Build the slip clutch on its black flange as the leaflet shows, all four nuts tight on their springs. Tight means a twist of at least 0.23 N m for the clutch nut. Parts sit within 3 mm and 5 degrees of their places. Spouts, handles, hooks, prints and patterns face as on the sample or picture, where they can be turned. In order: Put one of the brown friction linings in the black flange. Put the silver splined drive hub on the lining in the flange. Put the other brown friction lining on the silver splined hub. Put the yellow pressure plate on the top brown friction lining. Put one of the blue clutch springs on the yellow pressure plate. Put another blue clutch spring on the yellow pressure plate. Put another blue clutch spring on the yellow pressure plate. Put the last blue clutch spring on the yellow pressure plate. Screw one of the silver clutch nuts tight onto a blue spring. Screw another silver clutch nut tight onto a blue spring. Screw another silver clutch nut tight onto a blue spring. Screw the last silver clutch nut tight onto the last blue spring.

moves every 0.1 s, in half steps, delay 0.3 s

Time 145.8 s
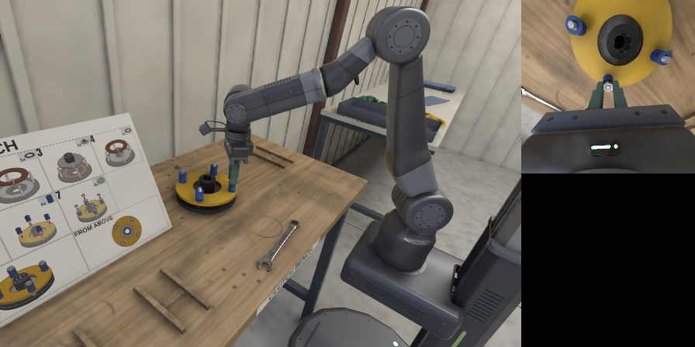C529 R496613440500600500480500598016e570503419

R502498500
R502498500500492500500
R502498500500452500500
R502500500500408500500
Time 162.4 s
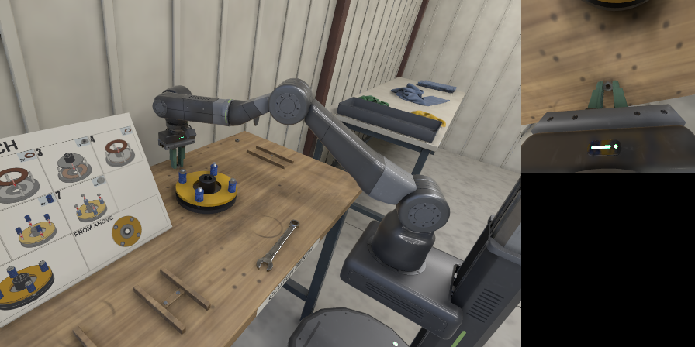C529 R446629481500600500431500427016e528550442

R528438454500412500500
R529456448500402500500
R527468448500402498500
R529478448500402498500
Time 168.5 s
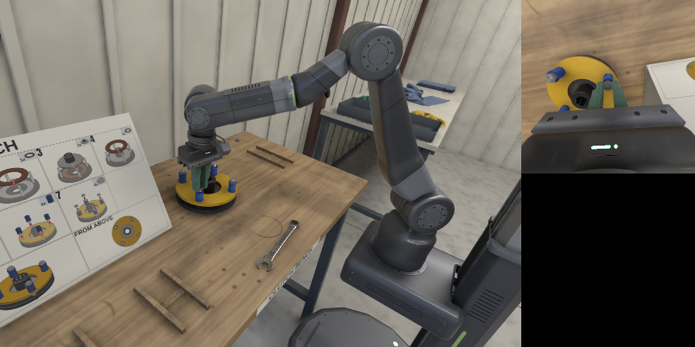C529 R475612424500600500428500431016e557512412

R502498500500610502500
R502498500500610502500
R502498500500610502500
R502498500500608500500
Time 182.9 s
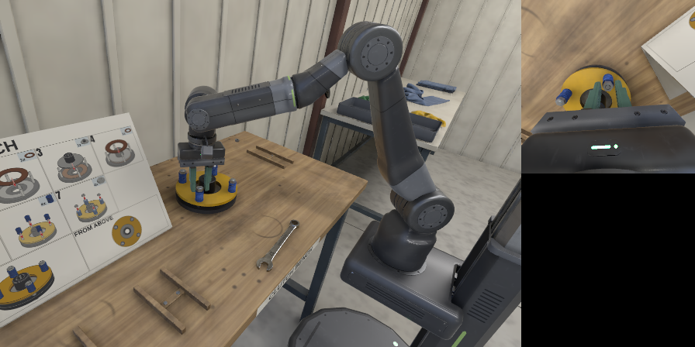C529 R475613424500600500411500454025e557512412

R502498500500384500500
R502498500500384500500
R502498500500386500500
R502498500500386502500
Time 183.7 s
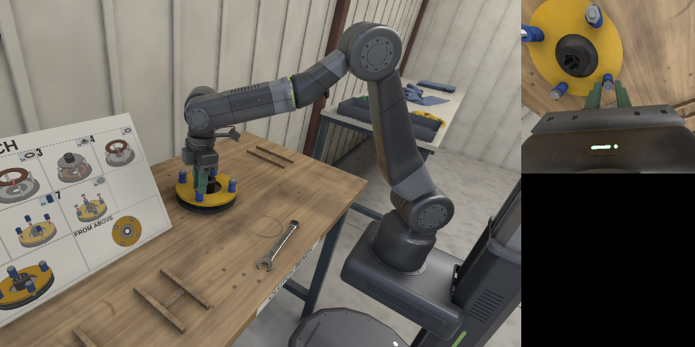C529 R475613424500600499561500421025e557512412

R502496502500386500500
R502498500500386500500
R502498500500386500500
R504498501500392500475
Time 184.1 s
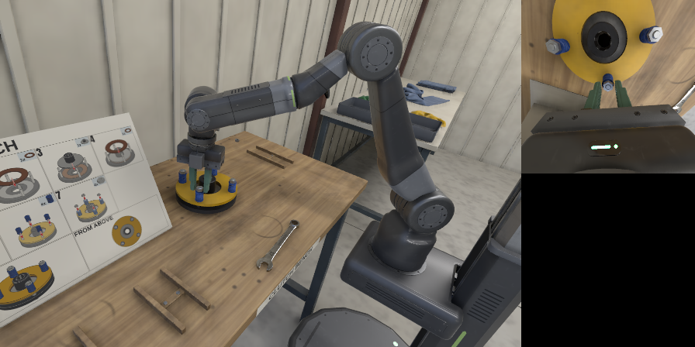C529 R475613424500600500600500496025e557512412

R504498501500434500500
R502498500500478502500
hold
hold
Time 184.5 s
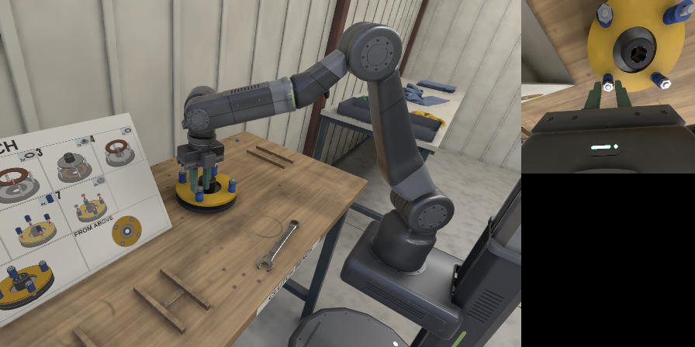C529 R475613424500600500572500569025e557512412

R502498500500500500500
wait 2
R502498500500548500500
R502498500500598500500
R502498500500614502500
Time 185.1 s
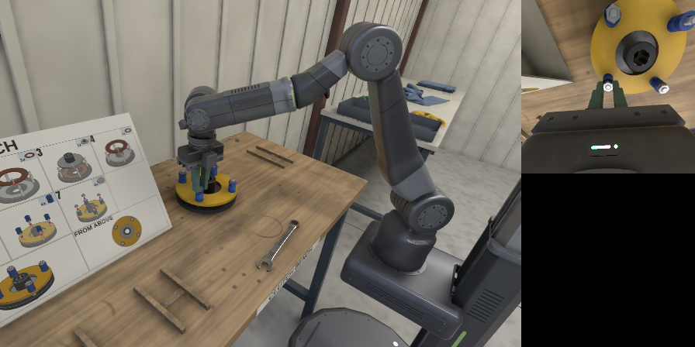C529 R475613424500600500569500572016e557512412

R502498500500614502500
R502498500500614500500
R502498500500614500500
R502498500500614502500
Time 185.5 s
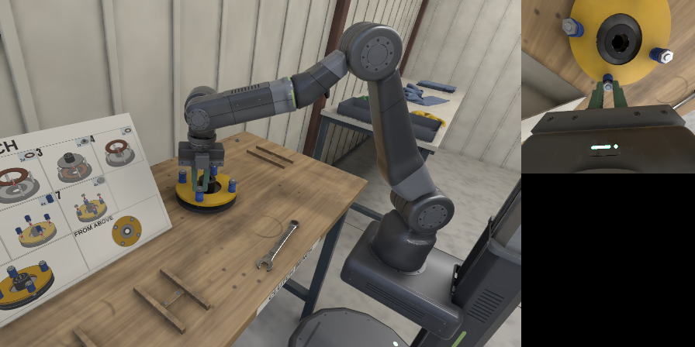C529 R475613424500600500599500511016e557512412

R502498500500614502500
R502498500500614500500
R502498500500614500500
R502498500500614500500
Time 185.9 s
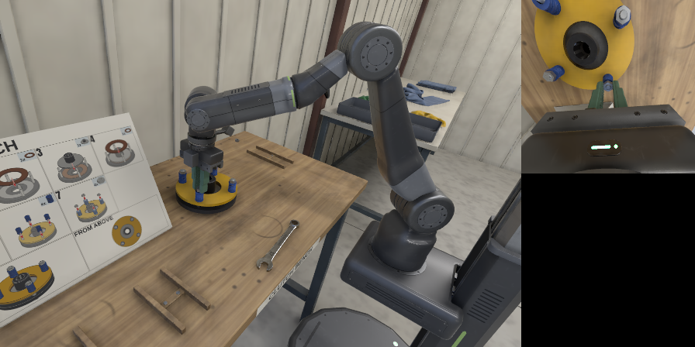C529 R475613424500600500573500431016e557512412

R502498500500614500500
R502498500500616502500
R502498500500616502500
R502498500500614500500
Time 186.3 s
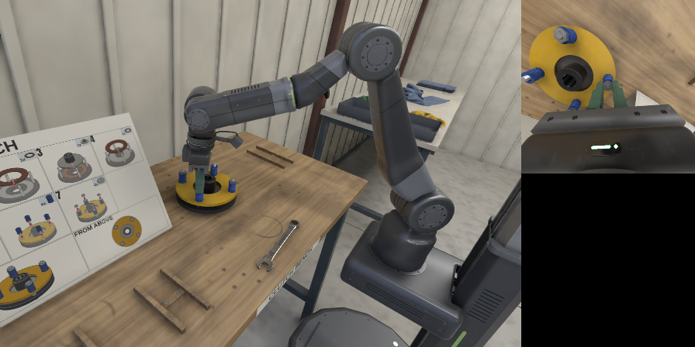C529 R475613424500600500495500400016e557512412

R502498500500614500500
R502498500500614500500
R502498500500614500500
R502498500500614500500
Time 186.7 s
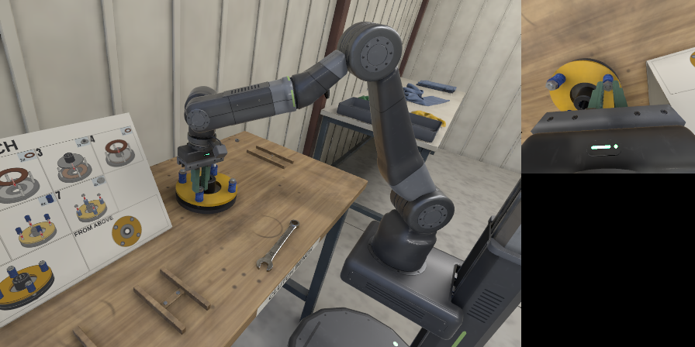C529 R475613424500600500427500432016e557512412

R502498500500614500500
R502498500500616500500
R502498500500616500500
R502498500500614500500
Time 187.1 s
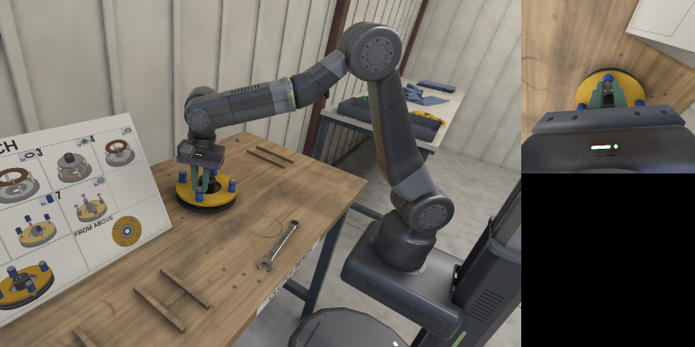C529 R475613424500600500403500523016e556512412

R502498500500606500510
R502498500500566500509
hold
hold
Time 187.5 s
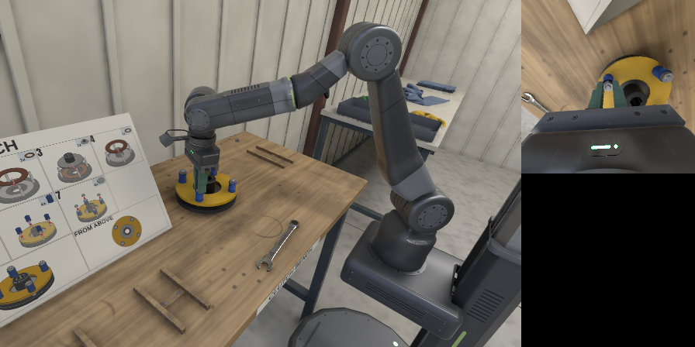C529 R475613424500600500454500589016e556512412

R502498500500500500500
hold
hold
hold
R504498501500492500500
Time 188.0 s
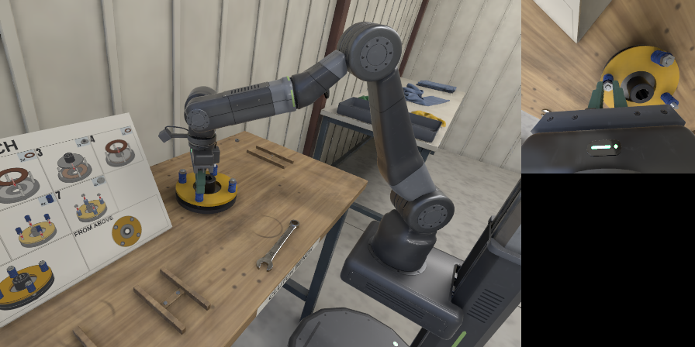C529 R475613424500600500472500596016e556512412

R504498501500454500500
R504498501500412502500
R502498500500394502500
R504496501500392500500
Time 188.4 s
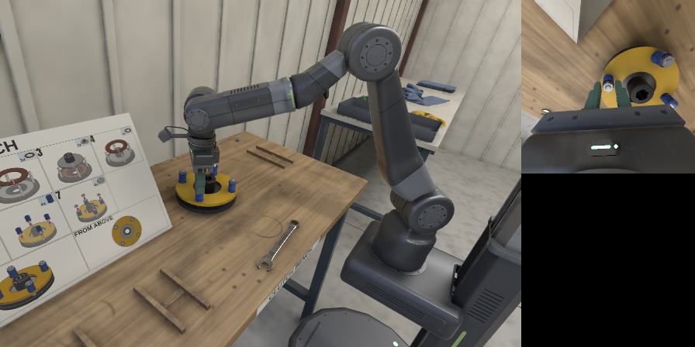C529 R475613424500600500470500595025e556512412

R504498501500390500500
R502498500500390500500
R502498500500390500500
R502498500500390500500
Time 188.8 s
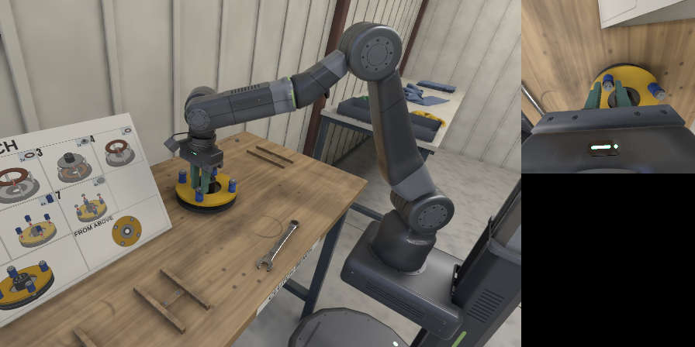C529 R475613424500600500414500551025e557512412

R504498501500390500500
R504498501500390502500
R502498500500390502500
R502498500500390500500
